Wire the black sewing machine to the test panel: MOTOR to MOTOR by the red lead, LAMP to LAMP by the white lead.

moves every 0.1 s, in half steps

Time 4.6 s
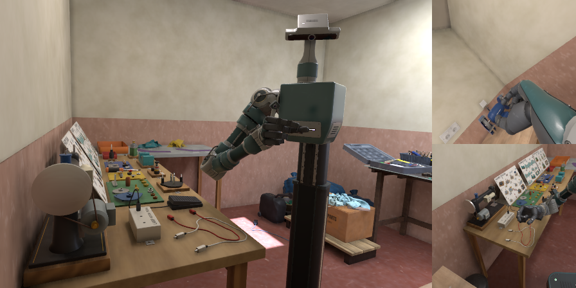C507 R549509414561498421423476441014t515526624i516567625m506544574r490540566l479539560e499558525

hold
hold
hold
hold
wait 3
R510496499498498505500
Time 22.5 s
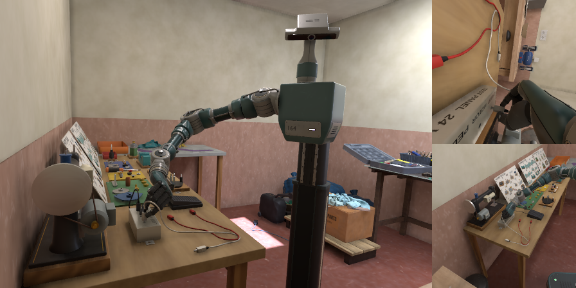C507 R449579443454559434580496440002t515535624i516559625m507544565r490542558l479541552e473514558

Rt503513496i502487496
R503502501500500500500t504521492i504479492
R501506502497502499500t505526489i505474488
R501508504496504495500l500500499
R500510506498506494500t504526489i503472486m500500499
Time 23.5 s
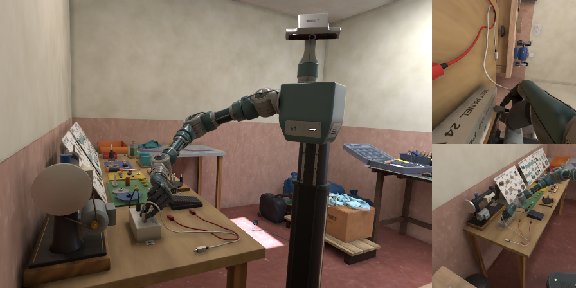C507 R449581444454558433576487436000t513537624i516559625m507545563r490543556l478542551e475519559

R499522503501502497500
hold
R499514503
R499514504502502499500t509525489
hold
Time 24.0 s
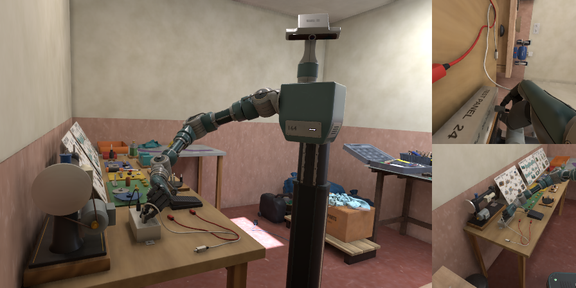C507 R448582444454558433575486435000t513537623i516559625m507545563r490543556l478542551e475520559

hold
R502506499508494506500
R504498499513490512500
R503494497511488513500
R503494497508490510500
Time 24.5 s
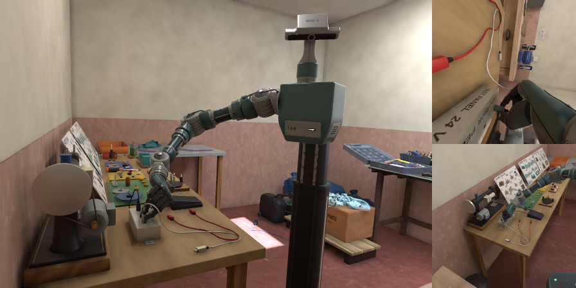C507 R448581443454559434580495440001t516536624i516559625m507545563r490543556l478542551e473516558

R502494499505494507500
hold
hold
R504498501t503520492i504479491
R505500502t501507498i501493498
Rt500499500i500501500
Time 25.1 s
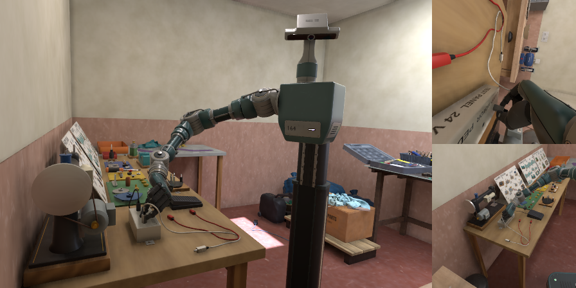C507 R448581443454559434581497441001t517536624i517559625m507545563r490543556l478542551e473515557

Rt500499500i499501500
R503500501t500499500i499502500
R504498505t501498500i500502500
R514492514t500494500i499505500m500500502r500499501l500499501
R524482527502500499500t499493500i499506500m500501504r500498504
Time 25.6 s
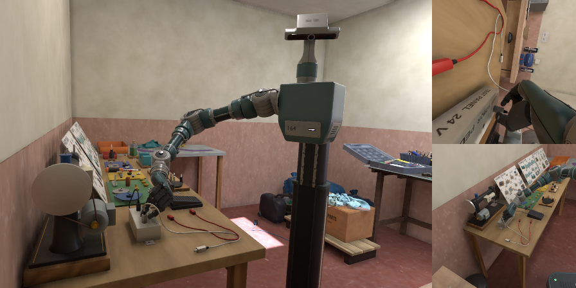C507 R450580446454559434581497441009t517530624i515564626m507545564r490542557l478541551e473514559

R535460545506496498500m500499506l501498505
R537440553511488496500i500502500m500497506r500498504l501499504
R529432541524476490500t499499500m500499506r500499505l501498504
R515436524537466485500m499500505l500500504
R503444516545462484500m500500502r500501503
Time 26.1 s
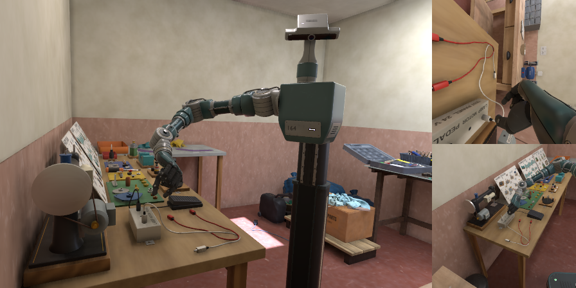C507 R457567456468572438589500454014t515527624i515568626m507543572r490540564l479539557e473501566

R502452512547462483500m500500502r500500502l500500502
R504458511548462485500
R505464513547460490500
R506474511549460494500
R508482510549460495500
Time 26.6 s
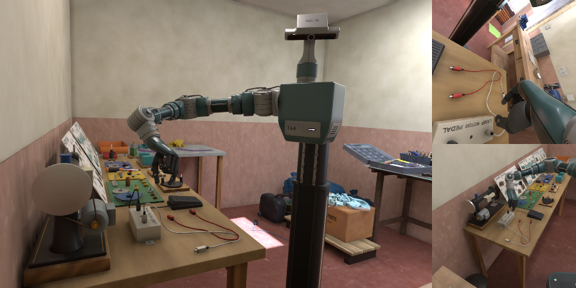C507 R458558461496596471600502492014t515526624i515568626m507543574r490540566l478539559e467498548

R509492507550460497500
R510502509549460502500
R512512509549460506500
R513518508548460511500
R513528508547460513500
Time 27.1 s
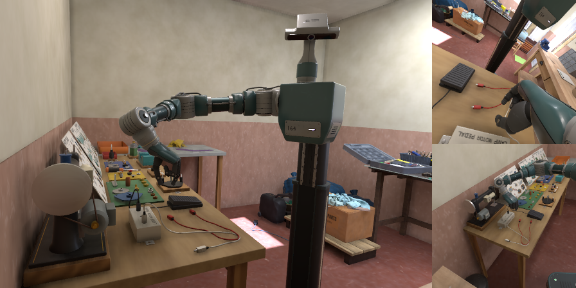C507 R460561465494599513596502528014t515526624i515568626m507543574r490540566l478539559e465497524

R516538509546460516500e514504414
R517548511545462520500e518494413
R517554511542462523500e523488409
R515564512538464523500e528508416
R512570511533468520500
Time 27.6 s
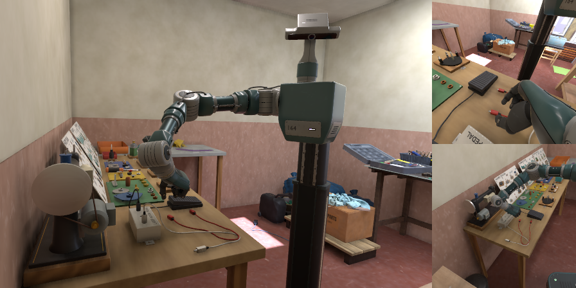C507 R462573469471587540582501557014t515526624i515568626m507543574r490540566l478539559e470496502

R509564507521480512500
R505548502
R503526501
hold
hold
hold
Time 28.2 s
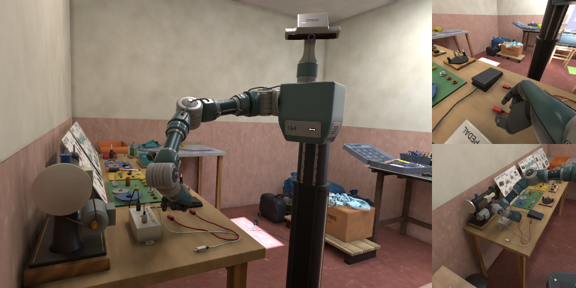C507 R462584470463581545577500564014t515526624i515568626m507543574r490540566l478539559e474503496

R506512511
R508528523
R507540527501498502500
R505540521
R506534511
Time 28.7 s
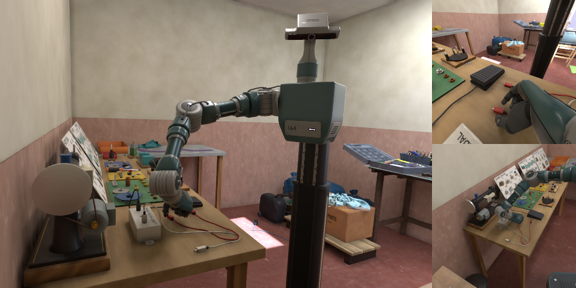C507 R463591474462581545576500565014t515526624i515568626m507543574r490540566l478539559e474507498

R505524502
R504512501
R503504501
hold
hold
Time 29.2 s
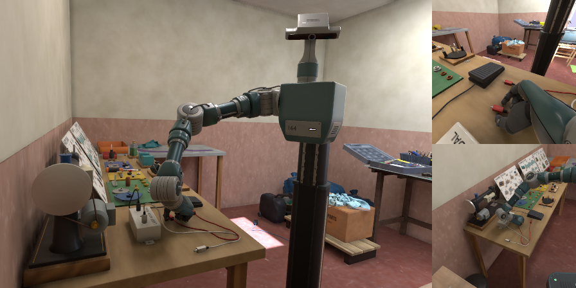C507 R463594474462581545576500565014t516526624i515567626m507543574r490540566l478539559e475509497

R501500502t499505500i500494500
R501498502
Ri500493500
Rt500504500i501493500
Rt500504500i501494500
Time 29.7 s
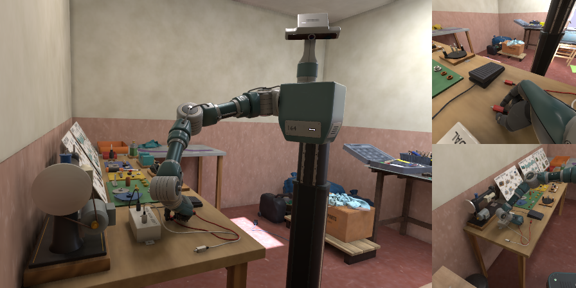C507 R463594475462581545576500565005t516532625i516559626m507543574r490540566l478539559e475509497

Rt500505500i501493500
Rt499501499i500496499
Rt500506498i501492497m500500499
Rt501511496i502488495m500500497r500500497l501501498
Rt500509498i501493498
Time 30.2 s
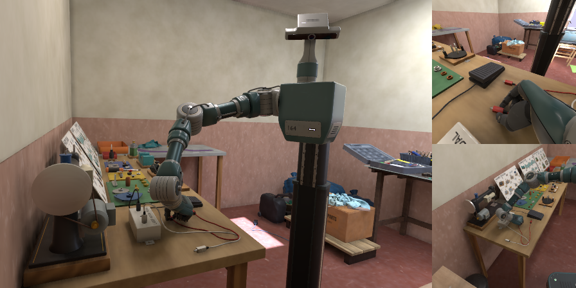C507 R463594475462581545576500565003t515532624i516556626m507544573r490540565l479539559e475509497

Rt500507498i500495498m500500497r500500497l501501497
Rm500500497r500500497
Ri501494498m500500497l500500498
R504496499t500506499m500500497r500501498l500500498
R504488499
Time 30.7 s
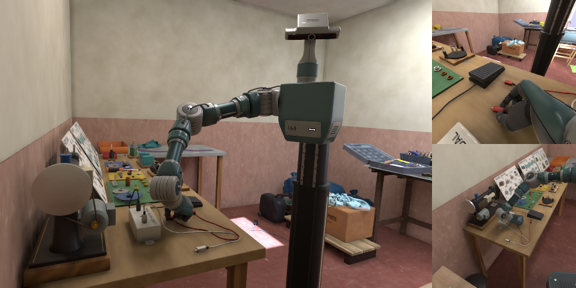C507 R463594475462581545576500565003t515533624i516557626m507544568r490540561l479540555e475509497

R503478501
R503464501t501506498m500500499r499501499l500501499
R503454501
R502454499
R503466501
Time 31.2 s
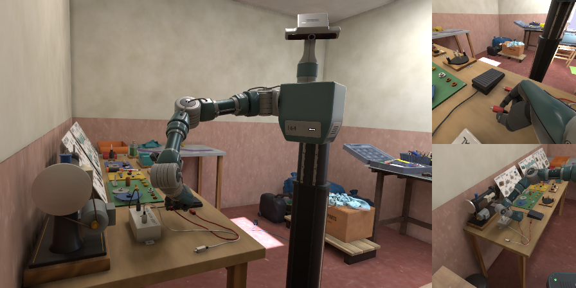C507 R463584475462581545576500565003t515533624i516557626m507544567r490541559l478541554e472503500

R504480501
R504492501500500500500
hold
hold
R497490497495508498500
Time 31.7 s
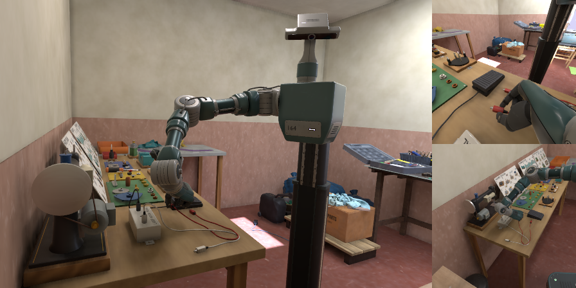C507 R463583474462581545576500565003t515533624i516557626m507544567r490541559l478541554e472502501

R494480494487516494500
R487466492477526489500
R484456491471536485500
R481450488466542482500i501493498r500501499
R480450486462544483500
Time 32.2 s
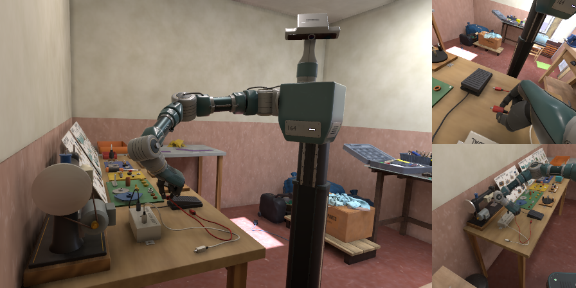C507 R459573471484594531592502539003t515533624i516557626m507544567r490542559l478541553e468497511

R480454486461544486500t501507498i501492497m500500499
R481458488460544489500t501509498i501491497m500501498r500500499l500500499
R481464488459544493500t501507498i501493497
R481468490458544496500t501509498i501492497r500501499
R485474488458544500500t502510497i502490497m500500498r500501498l500501499
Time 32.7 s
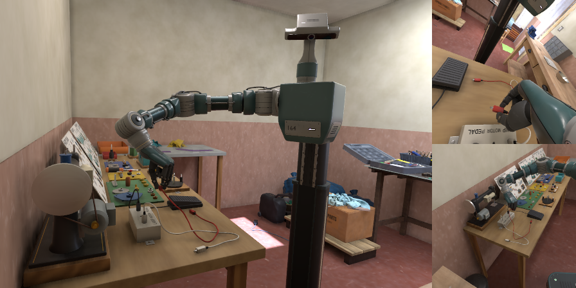C507 R454564466498600498600502498003t515533624i516557625m507545565r490542558l478541553e465494531

R485480488459546504500t502511497i502489497e505494587
R487486488460546506500t502512497i502487496l500501499
R487490488459544510500t502513496i502487495
R489494487460544514500
R491500486459544516500
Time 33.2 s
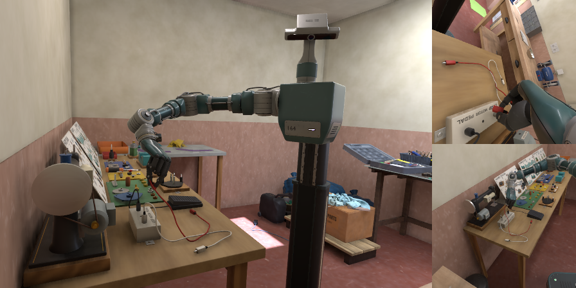C507 R450561462484594469592502461003t516533624i516557626m507545563r490543556l478542551e468494554

R490506484462544520500
R490512484464544523500
R492518484467546526500
R494522483471544527500
R497518486478530522500
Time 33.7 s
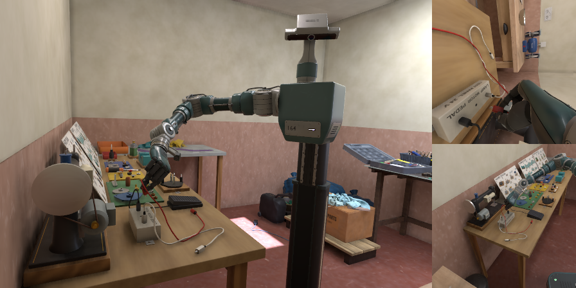C507 R445564457450575456568502427003t516533624i516557626m507545563r490543556l478542551e472495567

R503514490486516514500e497490497
R508512493492510507500t501510497i501489496e499500496
R509510490494508506500t501506498i500493497
R507514495494508508500t501505499i500494498m500500501r500500501l501499500
R502510495493510509500l501499501e514554514
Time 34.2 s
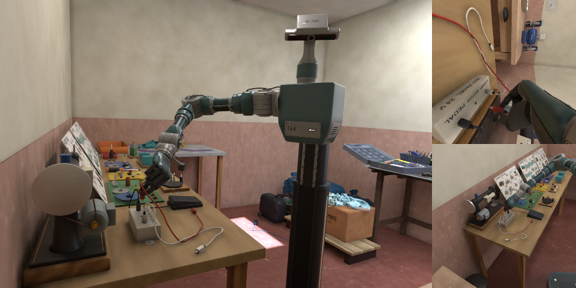C507 R444567455439566456560501420004t516532624i516557625m507545563r490543556l478542551e472496566

R503512497494512506500m500500502r500499502e517562517
R500520500494512506500i501494498l501500501e515556514
R498532501496508506500
R500532500497504503500
hold
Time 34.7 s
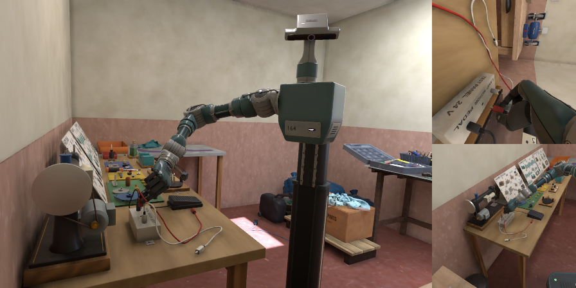C507 R443573455434562457554500416004t516532625i516557625m507545565r490542558l479541553e475508568

R504504501
hold
hold
hold
hold
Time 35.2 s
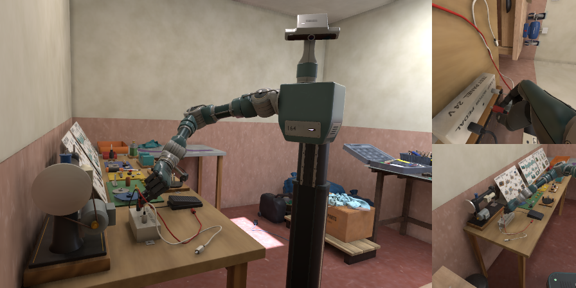C507 R443573455434562458554500416004t516532625i516557625m507545565r490542558l479541553e475509568

hold
R504500501
hold
hold
hold
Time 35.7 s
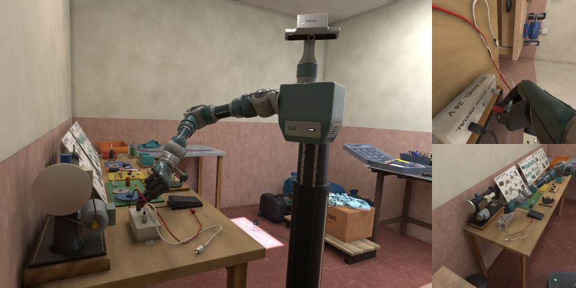C507 R443574455434562458554500416004t516532625i516557625m507545565r490542558l479541553e475509568

hold
hold
hold
hold
hold
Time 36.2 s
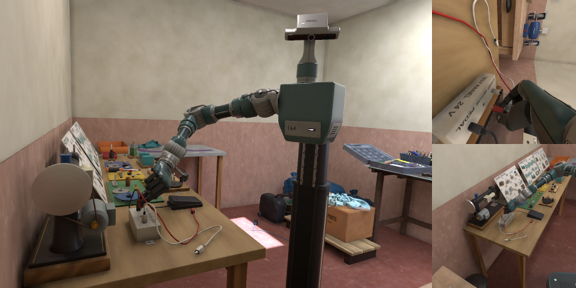C507 R443574455434562458554500416004t516532625i516557625m507545565r490542558l479541553e475509568

hold
hold
hold
R508506497496500506500
R508514497493500511500
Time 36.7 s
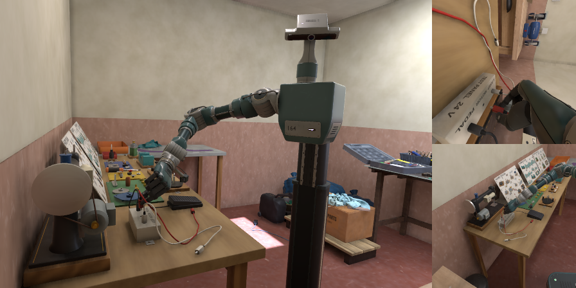C507 R444575454432559456554499416004t516532625i516557625m507545565r490542558l479541553e476511568

R508522499491500512500t501508498
R503520501493500509500t501507498i501495499
R503518503496502506500l500499501
R503512501497502503500
R503508501i501493498
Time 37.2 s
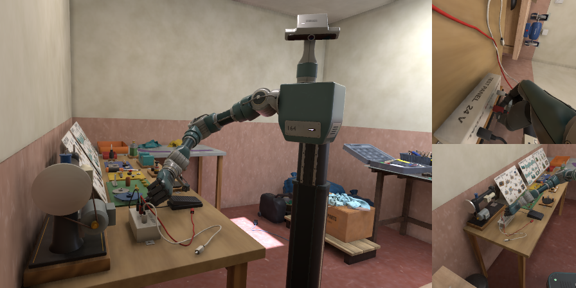C507 R444579454429553454553498415003t516533624i516558626m507545565r490542559l479540553e481521570

R503506501497502499500e510514503
Re507512502
R503504501500500500500
Rt502507498i501491497l500501499
Rt502508498i501490497m500500499r500501499
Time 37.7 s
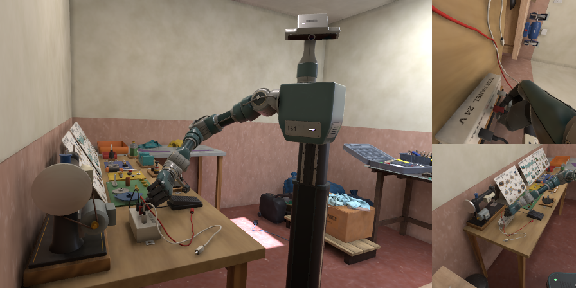C507 R444579454429553454553497415003t515533624i516558626m507545565r490542558l478541553e482523570

R503502501t502510497i502489496m500500498r500501498l500501498
Rt503514495i503485494
R503504501499502498500t503522492i504477490
R503506503497502499500t504527489i505473487
R501508504497504497500i504472487
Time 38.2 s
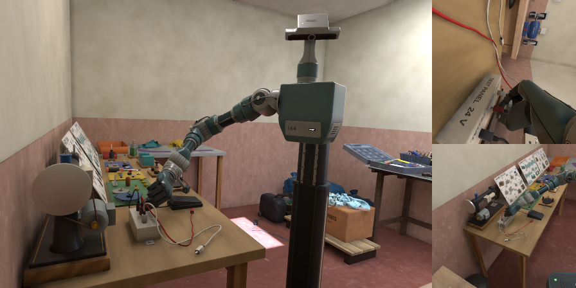C507 R444580454429553453552496415001t515535624i517557626m507545563r490543557l478541551e483524571

R501510504494504496500i504472486e517524505
R499514504494506496500t505526489r500501499
R500516506494506496500
R500518506496506495500
R498520507499504496500
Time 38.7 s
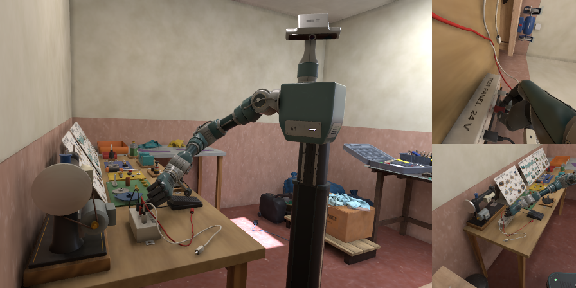C507 R444581455429552453549488413001t513535623i516557626m507545563r490543556l478542551e487530572

R498522505499504498500
R498524505501504497500
hold
Rt508524490m500500499
hold
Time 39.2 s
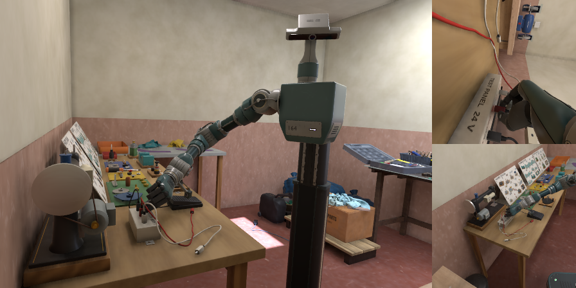C507 R444582455429552453547487413000t513536623i516558626m507545563r490543556l478542551e489532572

hold
R499518504
R499520503
hold
R499520503e504508499
Re504508499
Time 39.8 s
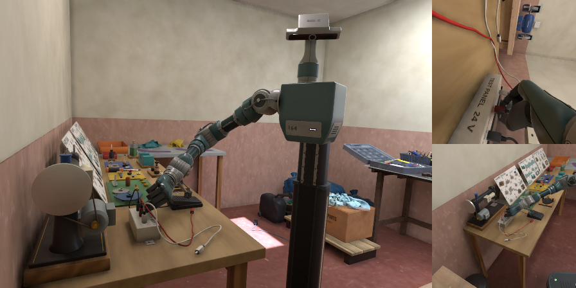C507 R444582455429552453547487413000t513536623i516558626m507545563r490543556l478542551e489533572

R499520504
hold
Rt509524490
R499518504504500499500
R501510502510496503500
R504500499517492507500
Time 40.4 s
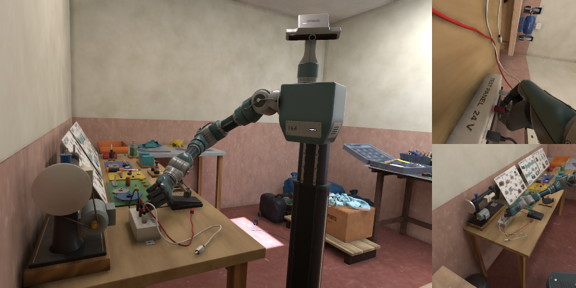C507 R444582455429552453549490414001t515536623i516558626m507545563r490543556l478542551e488532572

R503496497517490507500e472462493
R503496497513492506500
R504496499508494504500
hold
Rt504518493i503479491
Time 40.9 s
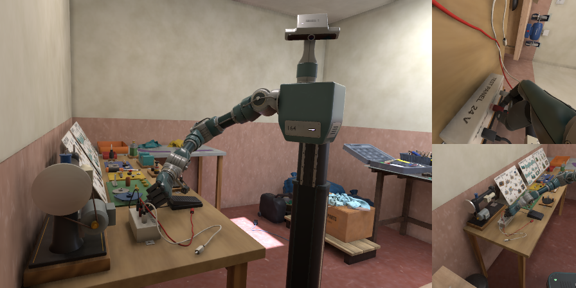C507 R444581454429553454554499416001t518535624i517557626m507545563r490543556l478542551e484526571

Rt503511497i502486495l500501499
Rt501508498i499489496
R504504501t499503499i496496498l501500500
R504504501t499501500i499500500l500499501
Rt500500499i500501500
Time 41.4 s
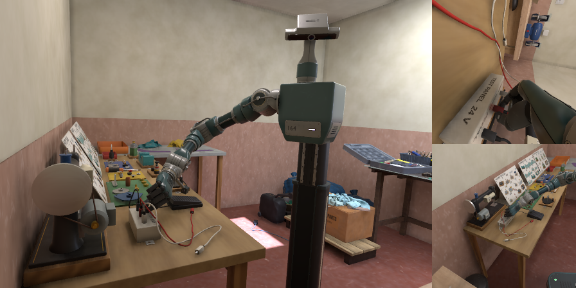C507 R444581454429553454554499416004t517532624i517558626m507545562r490543556l478542551e484526570

Rt501499500i500502500
Rt501499500i500502500
R504498501t500495500i499507500m500500502r500499501l501500501
R518492509t499493500i499508500r500499502l500500503
R532482518t498495500m500500505r500498506l501498505
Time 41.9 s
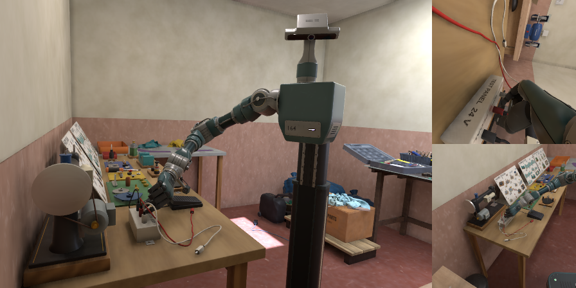C507 R446581455429554454554499416014t517526624i516566626m507545564r490542558l478541553e484527571

R547464532504498499500t498498500m499498508r500499504l500499503
R556448538507494495500i499501499m499498508r500498506l501498504
R544450529509490490500t499501500m500499504r500499505
R525464517512488485500m500500502r500499503l501499503e466408506
R513470512514488485500m500501502r500500502
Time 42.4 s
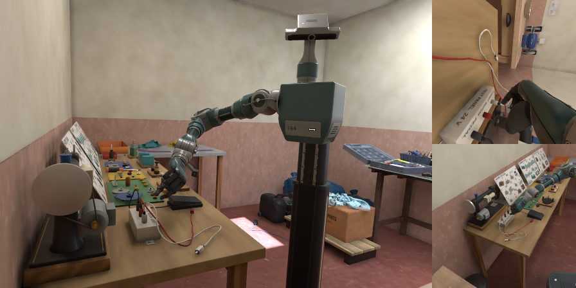C507 R456571462436561453559500419014t515526624i515568625m506543572r490540565l479539558e483513579

R510470516516488484500
R511468519517486481500
R515464520522480478500
R519462519525476474500
R522462520528474471500
